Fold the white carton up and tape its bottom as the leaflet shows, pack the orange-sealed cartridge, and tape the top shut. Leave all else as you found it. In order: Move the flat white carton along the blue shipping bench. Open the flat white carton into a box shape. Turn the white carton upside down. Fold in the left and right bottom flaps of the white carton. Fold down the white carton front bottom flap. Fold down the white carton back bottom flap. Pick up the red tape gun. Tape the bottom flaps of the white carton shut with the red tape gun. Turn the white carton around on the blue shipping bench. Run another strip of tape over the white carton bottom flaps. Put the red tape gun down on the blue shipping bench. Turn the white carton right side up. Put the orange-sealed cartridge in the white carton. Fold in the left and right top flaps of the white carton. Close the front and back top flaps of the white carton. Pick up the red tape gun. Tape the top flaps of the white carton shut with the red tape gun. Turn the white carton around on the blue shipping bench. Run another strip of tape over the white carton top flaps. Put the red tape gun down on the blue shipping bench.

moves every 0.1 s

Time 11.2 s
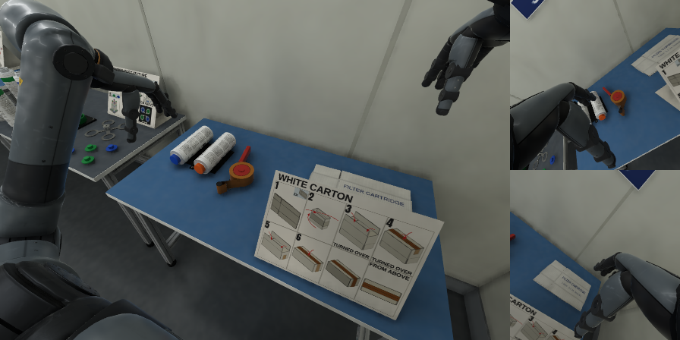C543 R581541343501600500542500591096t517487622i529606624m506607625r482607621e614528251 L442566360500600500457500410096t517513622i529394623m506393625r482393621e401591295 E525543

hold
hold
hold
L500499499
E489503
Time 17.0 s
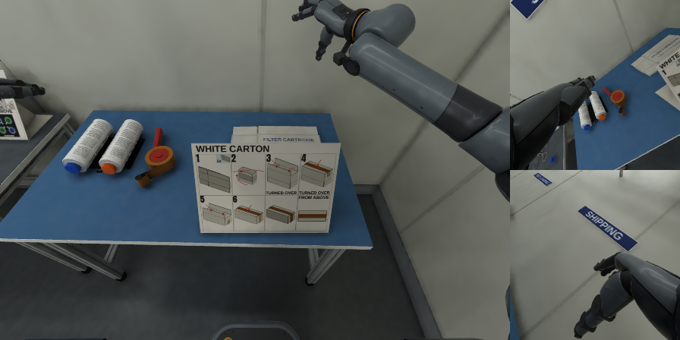C551 R537560414473574561455434560096t517487622i529606623m506607625r482607621e604561294 L392564323500600500499500400028t557397574i533358596m506347601r478356597e383588247 E500550

R536539493453522537500e508500492
R540531492458525534500e509497492
R541525490461526531500
R539522489463527529500
R536519487466528526500
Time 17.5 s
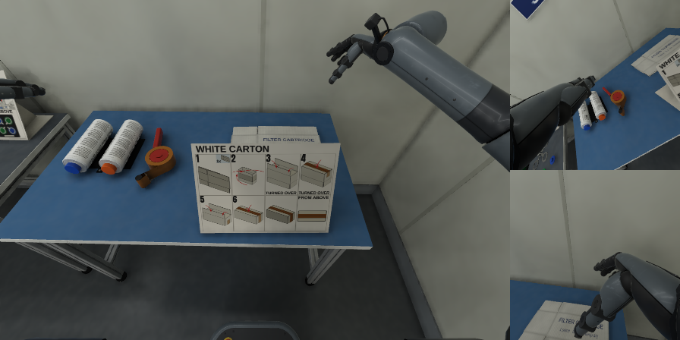C551 R558576408441578520524494597096t517487622i529606623m506607625r482607621e608560290 L392564323500600500499500400028t557397574i533358596m506347601r478356597e383588247 E500550

R534518485468528524500
R532516483470527522500
R529514482471526521500
R526512482473525518500
R524510481474524516500
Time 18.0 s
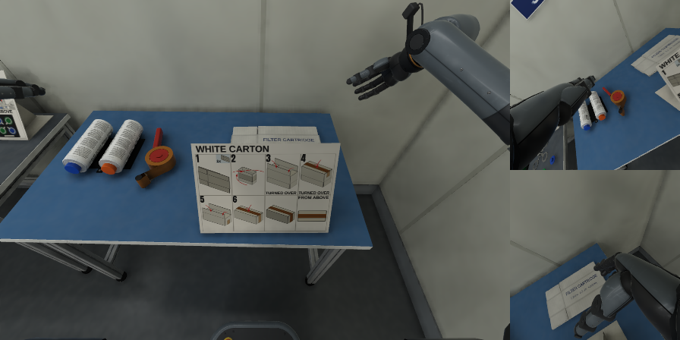C551 R572583399422561516554552566096t517487622i529606623m506607625r482607621e612559286 L392564324500600500499500400028t557397574i533358596m506347601r478356597e382588247 E500550

R521509481476523514500
R519507482478521512500
R517506482480518510500
R515505483482516508500
R512504485484514507500
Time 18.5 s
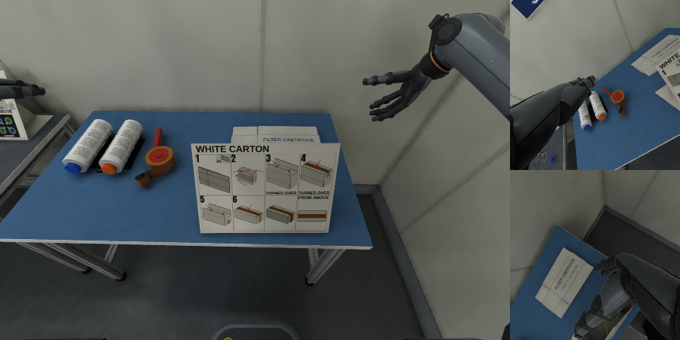C551 R582587389417551525555582515096t517487622i529606623m506607625r482607621e614558283 L392564323500600500499500400028t557397574i533358596m506347601r478356597e383588247 E500550

R510503486486513506500
R509502488488511504500
R507501490490508503500
R505501492492506503500
R504501494494505502500
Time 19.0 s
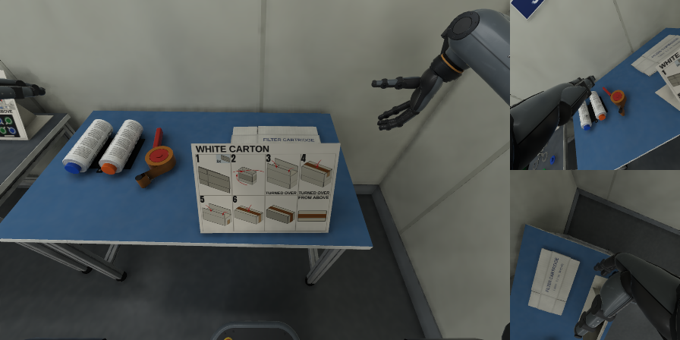C551 R587588383419550530547587485096t517487622i529606623m506607625r482607621e616556281 L392564323500600500499500400028t557397574i533358596m506347601r478356597e383588247 E500550

R502500496
R501500498499501500500
hold
R500500500
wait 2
L511501508496495494500e493487500
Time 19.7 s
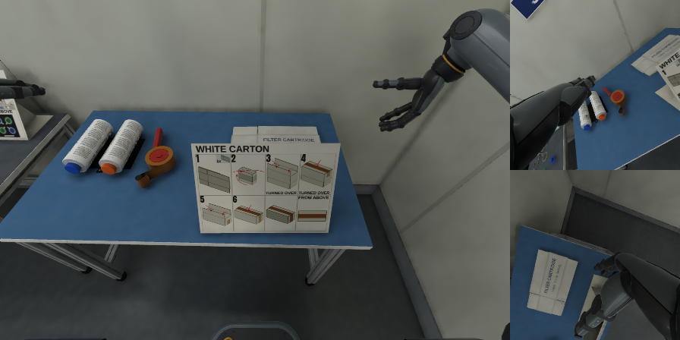C551 R588588382419550531547587482096t517487622i529606623m506607625r482607621e616556281 L392564323500600500499500400028t557397574i533358596m506347601r478356597e383588247 E500550

L526502520491489485500e485469499
L536503526489485481500e483458501
L541504526488483480500e484454500
L544503523488483479500e491462509
L545502522488483478500
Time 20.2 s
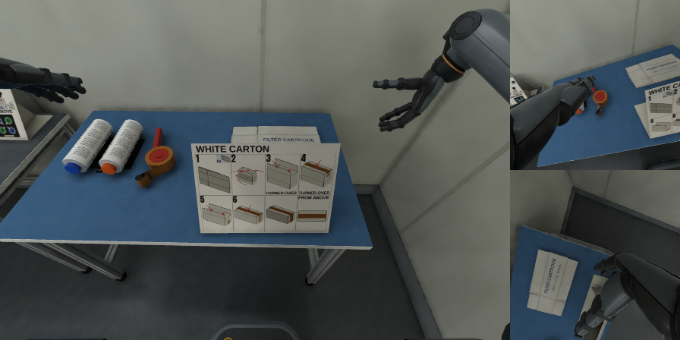C551 R588588382419550531547587482096t517487622i529606623m506607625r482607621e616556281 L413565335534592483522475406028t557397574i533357596m506347601r478356597e375567249 E500550

L544502523489484479500
L543502525489484479500
L542502526488483479500
L541503527488483478500
L538504527488483478500
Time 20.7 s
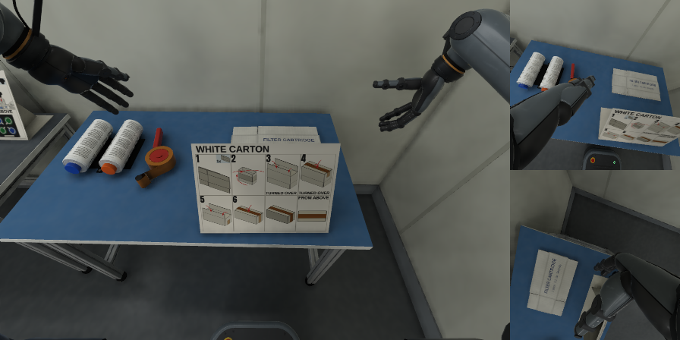C551 R588588382419550531547587482096t517487622i529606623m506607625r482607621e616556281 L437566348572567481532444424028t557397574i533357596m506347601r478356597e379565264 E500550

L536505527488483479500
L533505528488483480500e517521523
L532507528488484479500e520526521
L530509528488484479500
L528510528488483479500
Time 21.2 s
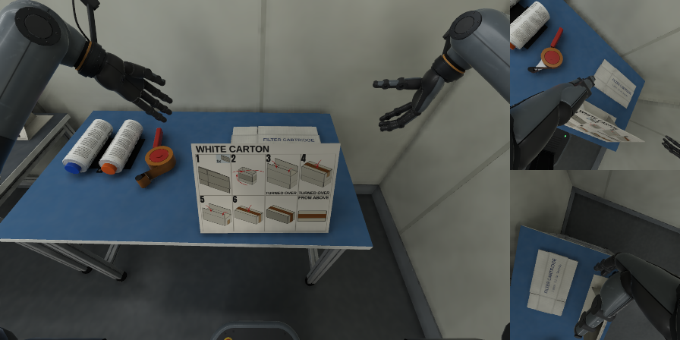C551 R588588382419550531547587482096t517487622i529606623m506607625r482607621e616556281 L456568364595530495523416451028t557397574i533357596m506347601r478356597e388576277 E500550

L526511526488483480500
L524512525488484480500
L516509518492489486500
L507504508497495494500
L501501501500498499500
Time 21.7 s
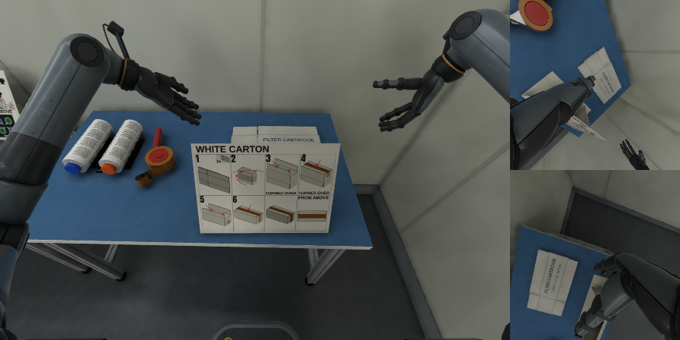C551 R588588382419550531547587482096t517487622i529606623m506607625r482607621e616556280 L466572376599502514507405470028t557397574i533357596m506347602r478356597e395584280 E500550

hold
hold
B505500500
B515500500
B529500500
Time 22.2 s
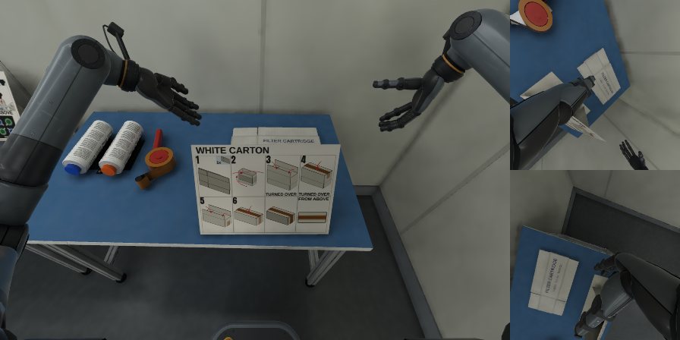C551 R588588383419550531547587483096t517487622i529606623m506607625r482607621e616556282 L466572376599502515507405469028t557397574i533358596m506347602r478356597e395584282 E500550

B541500500
B549500500
B554500501
L500500501 B554500501
B551500501
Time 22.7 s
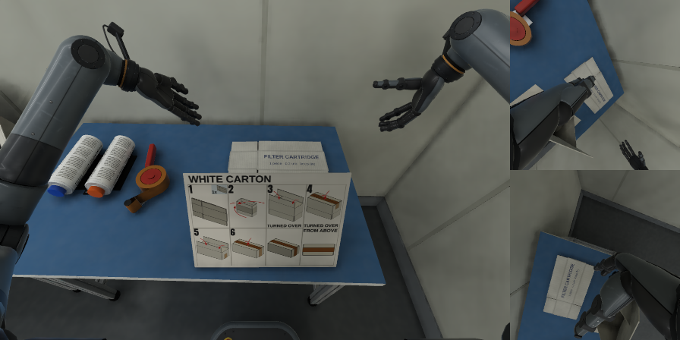C551 R588589382419550531547587482096t517487622i529606623m506607625r482607621e616556280 L466572375599503515507405470028t557397574i533358596m506347602r478356597e395584280 E500550

B545500500
B536500500
B523500500
hold
hold
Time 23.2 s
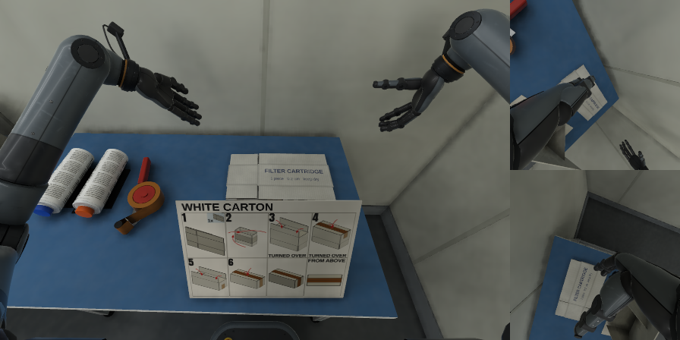C551 R588589382419550531547586482096t517487622i529606623m506607625r482607621e616556279 L466573375599503515507405470028t557397574i533357596m506347602r478356597e395584278 E500550

hold
hold
hold
hold
hold
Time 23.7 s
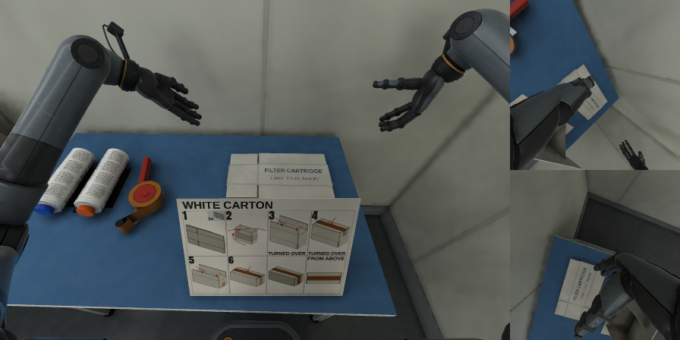C551 R588589382419550531547587482096t517487622i529606623m506607625r482607621e616556280 L466572376599503515507405470028t557397574i533357596m506347602r478356597e395584280 E500550

hold
hold
hold
R497522502498500496500t500502501i500498501m500497500r500497500 L502522501
R494543502497500492500t500508502i499492501m500492500r501492500 L504543502
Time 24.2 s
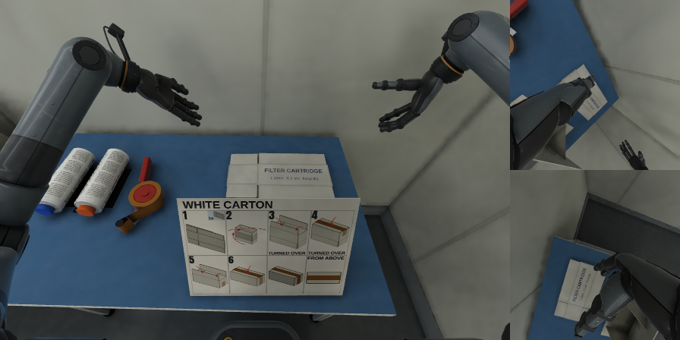C551 R587592383420552531549585481096t517488622i529606624m506607625r482606621e615557282 L467575376599503515507405469028t558397574i533358596m506347602r478356597e395585280 E500550

R491551502497500491500t500511501i499489501m500488500r501488500 L505551501
R492550502497501491500t500510501i499489500m500488500r501488500 L504549500
R492550501496501491500t500512500i499489500m500488500r501488500 L504550499
R493550501496500491500t500504500i500498500m500499500r501494500 L505548500
R492550501497500491500t500517501i499491501m500496500r500495500 L505549501
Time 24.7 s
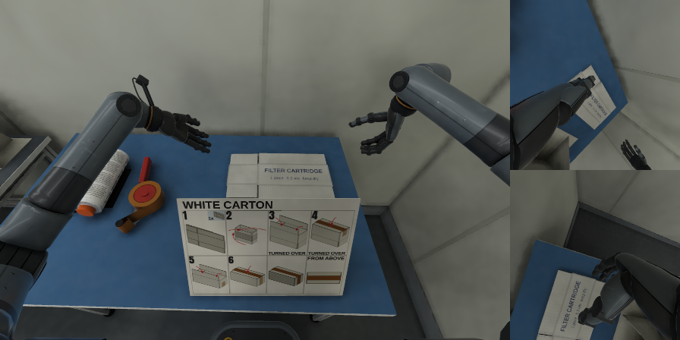C551 R583620383431567526563574476070t517503624i527590625m506590625r484589621e611567285 L469603376599502515507405469028t558397574i533357596m506347602r478356597e399595274 E500550

R492550501497501491500t500503500i500496500m500496500r500497500 L505549500
R492549501497501492500t500507500m500497500e485514511 L504548500
R493545501497501492500t501519497i499489499m500493499 L505546500
R494538501498500494500t500501500i500498500m500499500 L505540500
R494534500498500496500t500494500i500502500m500499500 L505537499
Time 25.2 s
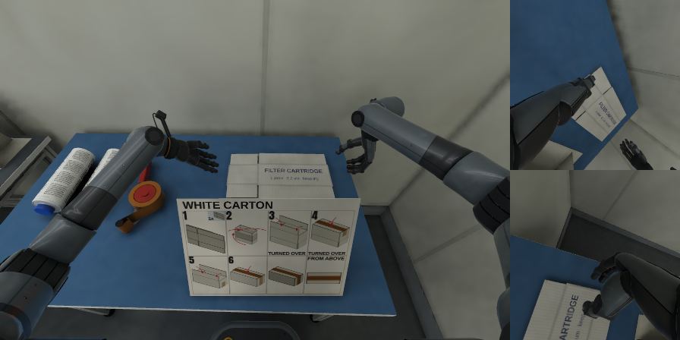C551 R579646384441577523572563472045t518520623i527579625m506585624r484586621e602575290 L472628376599502514506405469028t558397574i533358596m506347602r478356597e405603272 E500550

R496527500 L505532499500500501500
R496521500 L506527499
R497517500 L505521500
R498514500i500501500 L504519499
R499511500 L502516500
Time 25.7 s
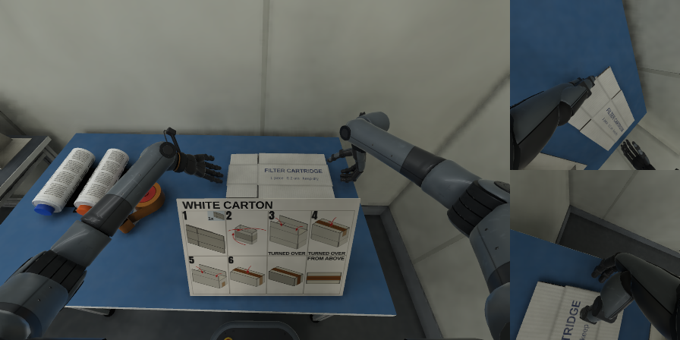C551 R577658384442579522573562471061t517508624i527585625m506586624r484586621e597580292 L475643376599503514507405469028t558397574i533358596m506347602r478356597e410606272 E500550

R498509499 L501512500
R499505499 L501507500
L501506499m500498498
Lm500497497
Lm500497496
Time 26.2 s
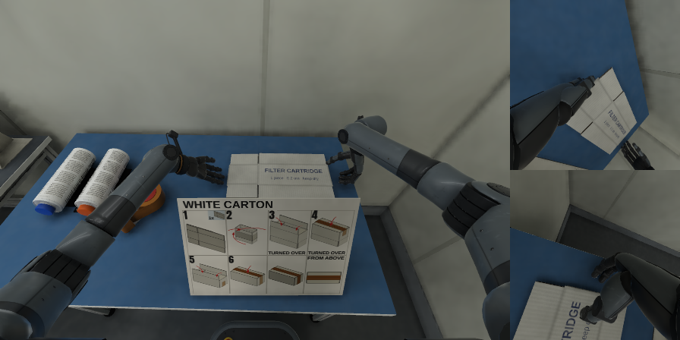C551 R577660384442579522573562472062t517508624i527586625m506586624r484586621e596581293 L475645377599504515508405469027t558397574i533358596m506349604r478358599e411606273 E500550

Lm500498497
Lm500496494r500498497
R500501502
Lm500496496r500497496
Lr500496496
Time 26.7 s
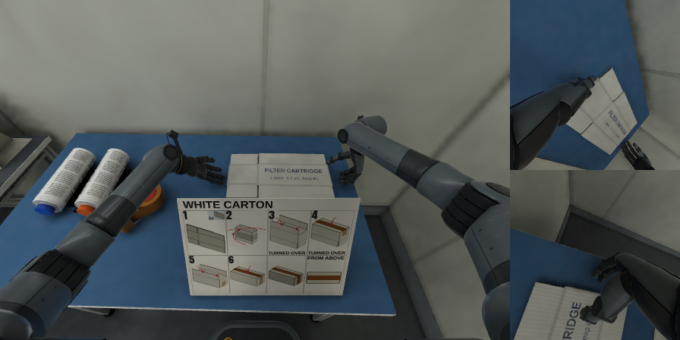C551 R577660384442579522573562471062t517508624i527586625m506586624r484586621e596581293 L475645377599504515509405469027t558397574i533358596m506350603r478358599e411606273 E500550

Lr500497496
Lm500495494r500496495
Lm500494493
R500504501 L501504499r500495495
R498509501 L501503499m500494493
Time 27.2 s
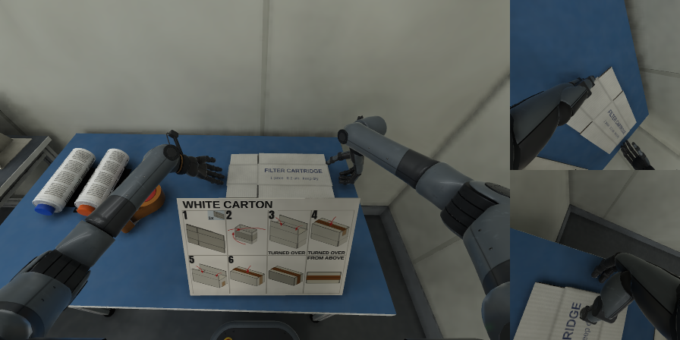C551 R577661384442579522573562472062t517508624i527586625m506586624r484586621e595581293 L476644377599504515508405468028t558397574i533357596m506347602r478356597e411606273 E500550

R495510501 L502502500m500494493
R493507502 L503503500m500496495
R492503501 L505504499m500498496r500499498
R491501501500500499500 L507504499m500499498
R491502501 L509504499m500497496r500499498
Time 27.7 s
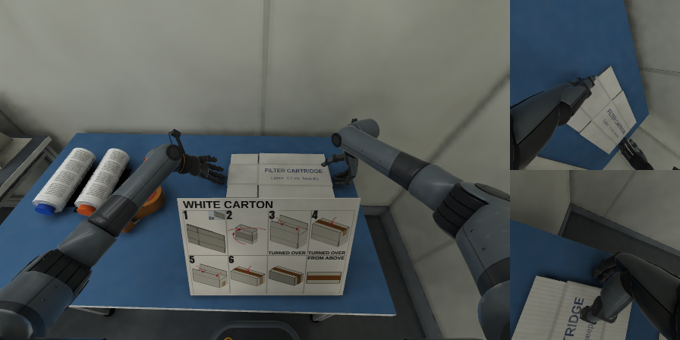C551 R573663385443579522574561472062t517508624i527586625m506586624r484586621e593583294 L478644377599504515509405469029t558397574i533358596m506346600r478354595e412606273 E500550

R491502501 L510504499m500497496r500499498
R493501501 L508504499
L506505499m500499498r500501501
Lr500502503
Lm500499499
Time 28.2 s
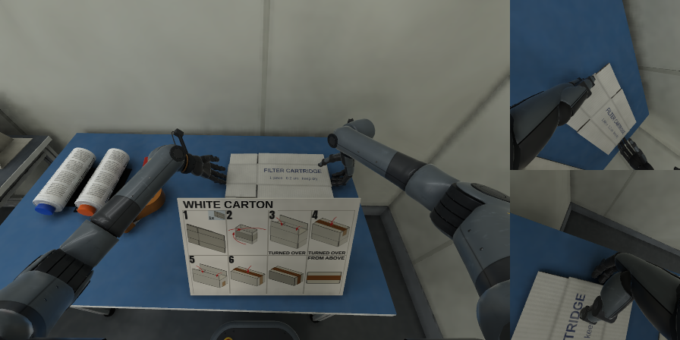C551 R571663385443579522574561472062t517508624i527586625m506586624r484586621e592583294 L479644377599506515510406468029t558397574i533358596m506345598r478354595e412607273 E500550

hold
Lm500500499r500502502
Lm500501501
R498501501 Lr500502502
R496501501 Lm500502502r500501502
R495501501 Lm500500501r500502502
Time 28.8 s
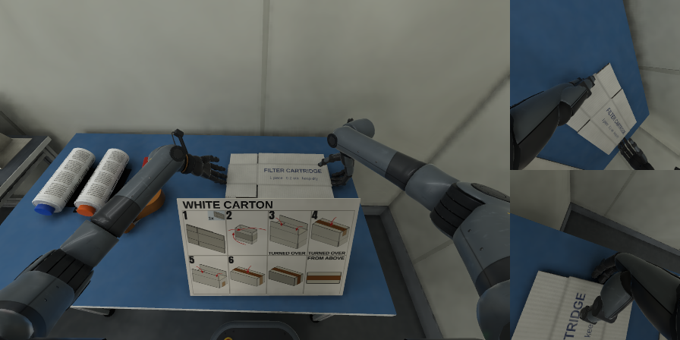C551 R570663385443579522574561472062t517508624i527586625m506586624r484588621e592583294 L479644377599505515510406468028t558397574i533358596m506346600r478356597e412607273 E500550

R494501501 Lr500501502
Lm500501501
Rr500496500 Lm500500499
Lm500499499r500502502
R496501501r500495500 Lm500499500r500503503
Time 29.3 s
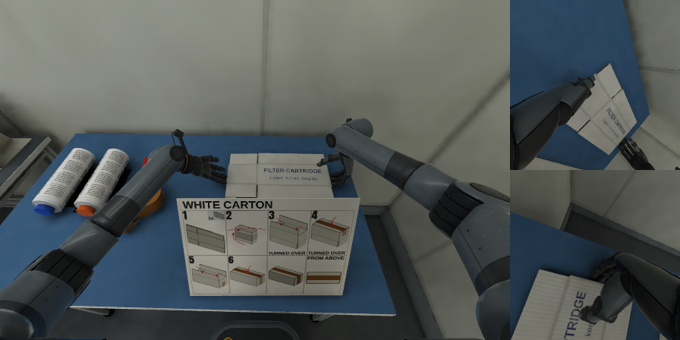C551 R569663385443579522574561472062t517508624i527586625m506586624r484589621e592583294 L479644377599506515510406468028t558397574i533358596m506347601r478356597e412607273 E500550

R496500500501501502500r501494500
R497497500502501507500 Lm500500499r500501501
R498492499504500512500r501493501e516497490 Lm500502502
R498490499505500514500r501491501 Lm500501500
R498490500506501515500 Lm500499499
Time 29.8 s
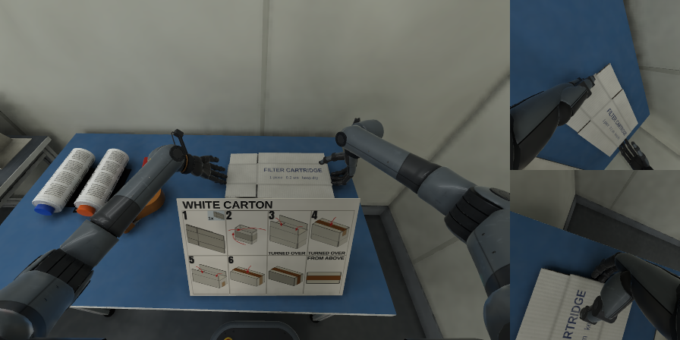C551 R570660384434570525566571475062t517508624i527586625m506587625r484590621e598583291 L479644377599506515510406468028t558397574i533357596m506347602r478356597e412607273 E500550

R498492499506501515500r501490500
R497492499506500515500 Lm500499499
R496493500505500516500m500498500r501489500
R495494500505501516500r501489500
R494494500506501516500
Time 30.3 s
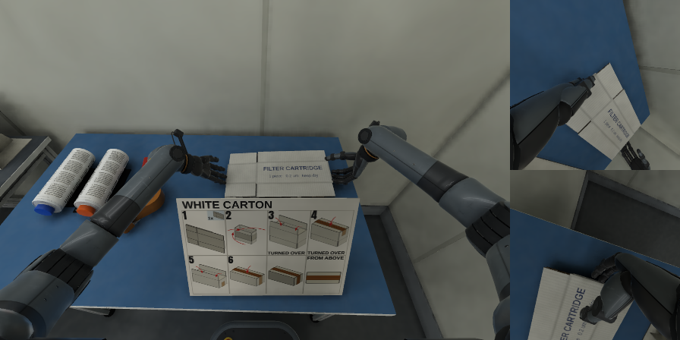C551 R572655383419549531546587483062t517508624i527586625m506586625r484588620e603584284 L479644377599506515510406468028t558397574i533358596m506347601r478355596e412607273 E500550

R492493500506501516500r501489501
R492491500506501516500 Lr500502502
R491490500506501516500 Lm500501500
R490490501505501516500 Lm500501501r500503503
R489490501505501517500r500495501
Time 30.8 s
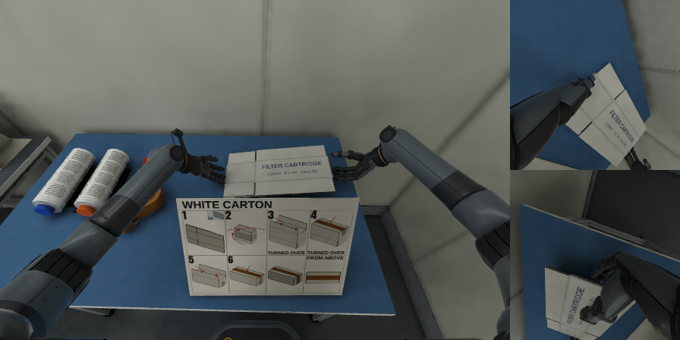C551 R573649382409524535523597492062t517508624i527586625m506586625r484581620e606587279 L478644377599507515512406468029t558397574i533358596m506346599r478355595e411606273 E500550

R488490500506501517500r500498501 Lr500504504
R487489500506501517500r500502502 Lm500502502
R496487500506501516500r500505501 Lr500501501
R500485499506500516500r500505500 Lr500498499
R502486497506501515500r499505500 L503502499m500499499
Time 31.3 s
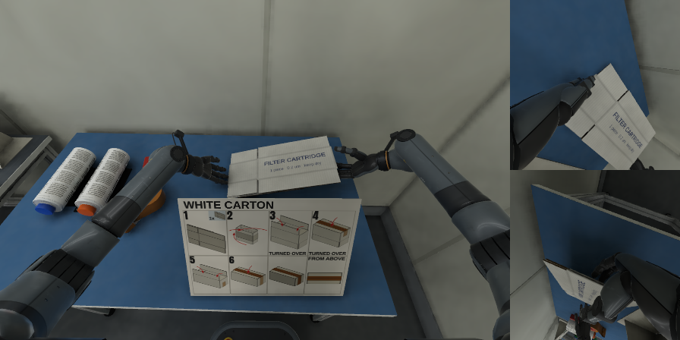C551 R570641382407493536494600503062t517508624i527586625m506586625r484583622e605591276 L480645377599504515509405469027t558397574i533357596m506349603r478357598e413607273 E500550

R499486498505501513500r500504499 L503502499499501498500r500499499
R492491499503500508500r500503499 Lr500499498
R487496501 Lm500499500r500499499
R489498501 Lr500499498
R496500501500500501500m500501500 L501502499r500498498
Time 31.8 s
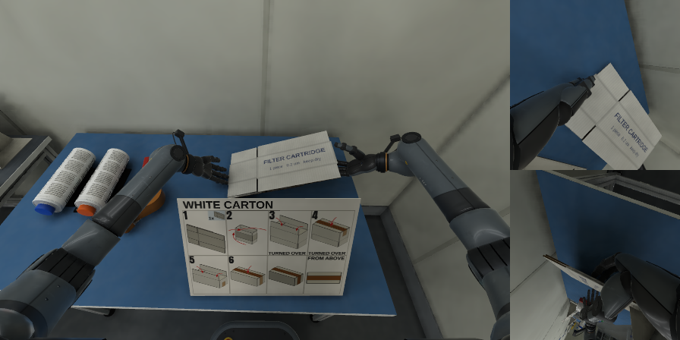C551 R566636381409480536481598508062t517508624i527586625m506586625r484587621e605594274 L480645377599504514509405469028t558397574i533357596m506348603r478357598e413607273 E500550

Rr500499500
R499501501 L501502499499500498500m500500499
Rt500501500i500499500m500498500r500498500e502497501
R499501500499500498500t500504500i500495500m500495500r500495500 Lm500499499
R501502500498501496500r500500501 Lm500498498r500498498
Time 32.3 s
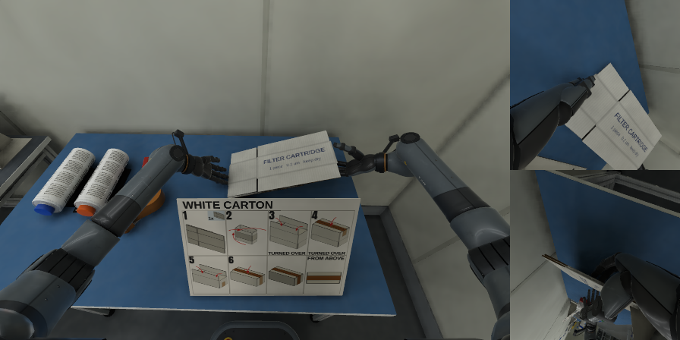C551 R565637381409480536482598507060t517509624i527585625m506585625r484586621e605593274 L480644377599504514508405469028t558397574i533357596m506348602r478356598e413607273 E500550

R501503500498501495500t500504500i500495500m500495500r500501500
R500503501498501495500t500504500i500495500m500495500 L501503499m500498497r500498497
R499502501497502495500i500495500m500500499 Lr500497496
R500502501497502494500t500504500i500495500m500501500 Lr500499497
R500503501497502495500t500503500i500495500m500502500 Lr500498496
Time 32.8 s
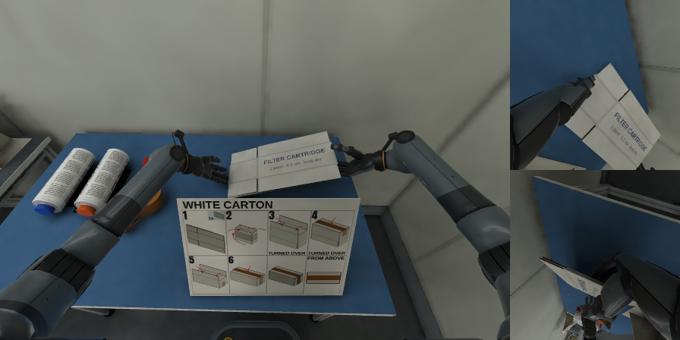C551 R566638381408491539492600503049t517514624i526577625m506582624r484586621e607591273 L480644377599504514508405469028t558397574i533357596m506348602r478356598e413607273 E500550

R500503501497501495500t499504500i500499500
R500503500498501495500t499504500i500501500
R500502501498502495500t500504500 Lr500498498
R499503501497502495500t500504500
R499502501497501495500t500504500 Lr500499498
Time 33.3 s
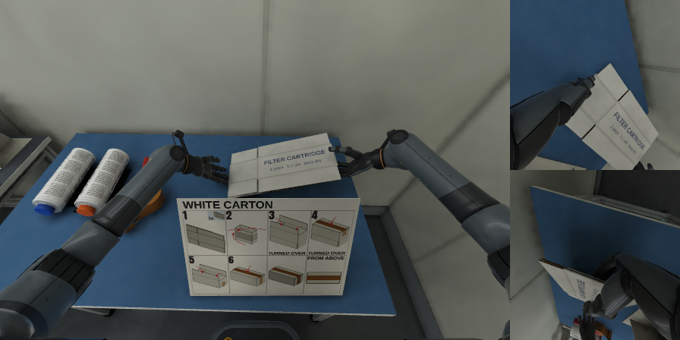C551 R565640382409502542501600499044t517520624i526577625m506582625r484587621e609589273 L480644377599504514508405469028t558397574i533357596m506348602r478356598e413607273 E500550

R499503501497501494500t500504500 Lr500499498
R500503501498502494500t500504500
R499503500498502495500t500504500
R500503500497501495500t500504500 Lm500497497
R499502501497501495500t500504500
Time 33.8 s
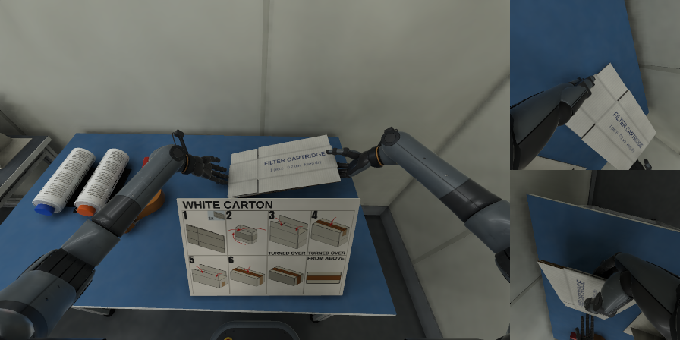C551 R565642382411513544511599494038t517525624i526577625m506582625r484587621e611586273 L480644377599504514508405469028t558397574i533357596m506348602r478356597e413607273 E500550

R499503501497502495500t500504500
R499503501497502495500
R499502501498501495500t500503500 Lm500497496
R500503501498501495500t500504500
R500503501497502495500
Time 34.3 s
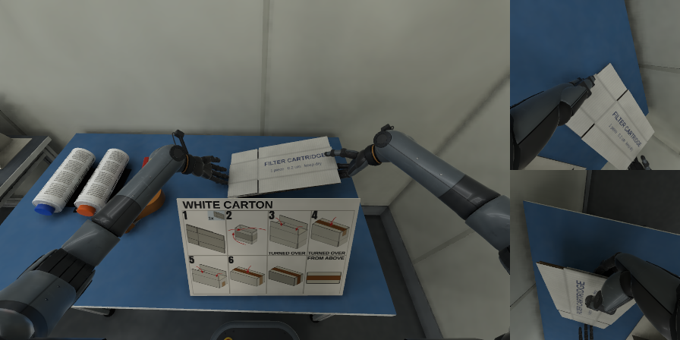C551 R565643382414523546521597489033t517530624i526577625m506582625r484587621e611584274 L480644377599504514508405469028t558397574i533357596m506348602r478356597e413607273 E500550

R499503501497502495500t500504500
R499503501498501495500t500504500
R499502501498501496500
Rt500504500 Lm500496496
R500500500500500500500t500504500
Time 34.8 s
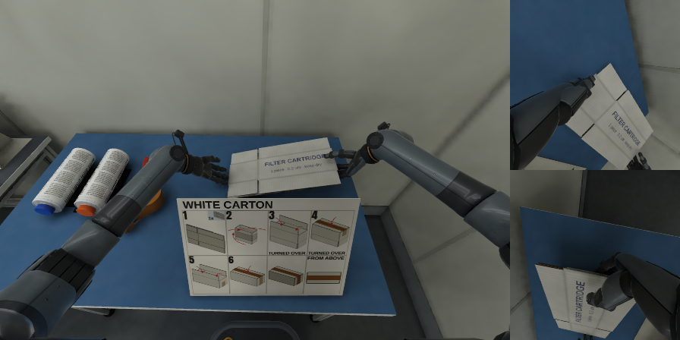C551 R565645382417531547527595485028t517536624i526577625m506582625r484587621e611583275 L480644377599504514508405469028t558397574i533357596m506348602r478356597e413607273 E500550

Rt500504500
Rt500504500 Lm500496494
R501496501501500501500t500504500 L497497500
R502486500502500504500t501507497i500495499m500497500r500499500 L490483500m500496494
R503477499503500506500t502518492i499487498m500494499r500497500 L484469500m500497497e483490498
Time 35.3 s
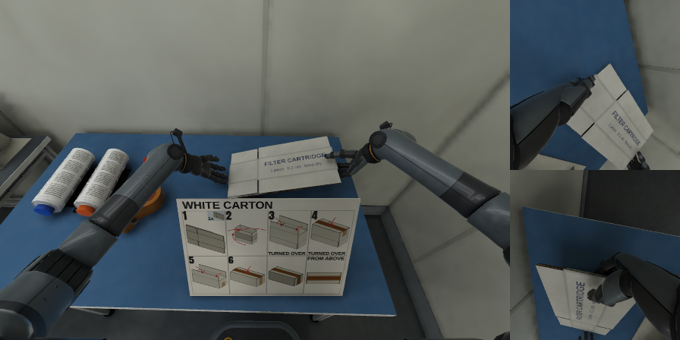C551 R565642381416528547525596486021t517542624i526577625m506582625r484586621e612582273 L478641376599503514507405469030t558397574i533357596m506344597r478355596e411606272 E500550

R503473497504500506500t504528484i498480496m500490498r500495500 L482464499m500502503r500500501
R503473497504500506500t504526483i499482495m500490497r500494500 L483463500m500504505
R504474498503499506500t504522487i499482495m500492499r500494500e508491493 L484465500r500501501
R504473499503499507500m500492499r500494500 L485465501
R503471499504500507500 L487465501
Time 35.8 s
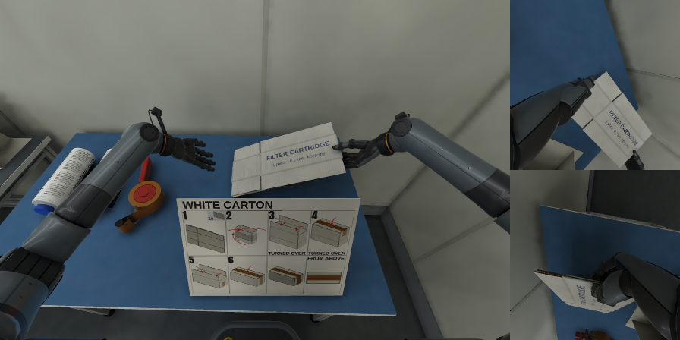C551 R567627381414515548513599492004t516552619i526569624m506575624r484581621e617578269 L469622376599503514507405470028t558397574i533357596m506347601r478356598e402600272 E500550

R502469499504500506500t506524486i499483495m500492498 L490464500
R502465499504500506500t506525485r500495499 L492462500
R503463499503500507500 L494462500
R502462499503499507500 L496462500
R502460500503499506500 L499461500
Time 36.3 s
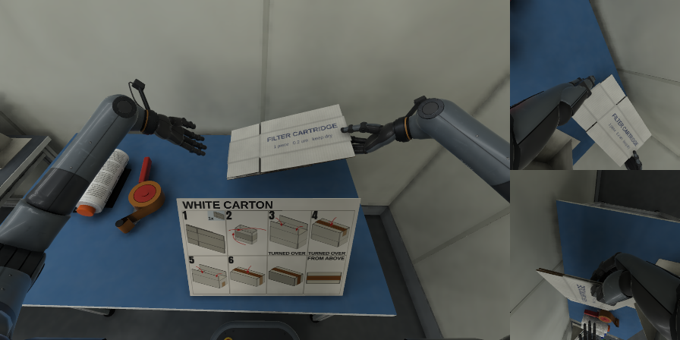C551 R569607380413503549502600499004t516551620i526569624m506575624r484580621e620574266 L465601377599503514507405470028t558397574i533357596m506347601r478356597e398594274 E500550

R501459500503500506500t507525484i499482495 L500461500
R501459500504500506500 L500461500
R501458500504500506500 L500460500
R501458500503499506500e503489500 L500461500
R502458500503499506500e503488500 L499461500
